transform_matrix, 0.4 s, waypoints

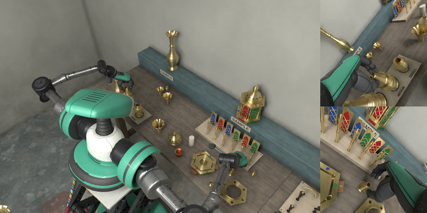R 436 -461 68, 0 0 -100, 99 -14 0, 38, tips 15 20 124, 24 73 125, 6 74 125, -10 40 66, -21 39 60. L 443 292 172, 1 0 -100, -84 54 -1, 21, tips 15 -28 124, 24 -63 126, 7 -64 125, -10 -43 56, -22 -42 51. Base. Camera -245 -652 1208, 49 48 -73, 65 -76 -7
right matrix: 0.144 0.990 -0.001 0.436 0.990 -0.144 -0.002 -0.461 -0.002 -0.001 -1.000 0.068; gripper: 0.038; thumb: 0.015 0.020 0.124; index: 0.024 0.073 0.125; middle: 0.006 0.074 0.125; ring: -0.010 0.040 0.066; little: -0.021 0.039 0.060
left matrix: -0.535 -0.845 0.009 0.443 -0.845 0.535 0.002 0.292 -0.006 -0.006 -1.000 0.172; gripper: 0.021; thumb: 0.015 -0.028 0.124; index: 0.024 -0.063 0.126; middle: 0.007 -0.064 0.125; ring: -0.010 -0.043 0.056; little: -0.022 -0.042 0.051
base: 0.000 0.000 0.000

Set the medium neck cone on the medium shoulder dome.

right matrix: 0.144 0.990 -0.001 0.436 0.990 -0.144 -0.002 -0.460 -0.002 -0.001 -1.000 0.068; gripper: 0.039; middle: 0.006 0.073 0.125
left matrix: -0.536 -0.844 0.007 0.443 -0.844 0.536 0.004 0.294 -0.007 -0.004 -1.000 0.168; gripper: 0.006; thumb: 0.017 -0.042 0.120; index: 0.022 -0.054 0.123; middle: 0.006 -0.058 0.123; ring: -0.010 -0.043 0.055
